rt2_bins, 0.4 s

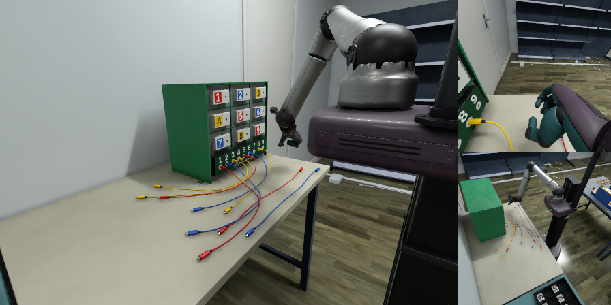R 443 -393 110, 48 -22 -85, -37 -93 3, 11, tips 18 28 107, 18 66 108, 7 44 74, -10 40 66, -21 39 59. Base. Camera -9 576 418, 61 -73 -31, -77 -63 -3

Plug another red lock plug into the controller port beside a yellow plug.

0 105 138 121 128 130 40 224 128 128 128 128 128 128 128 128 128 128 128 128 128 128 128 128 128 128
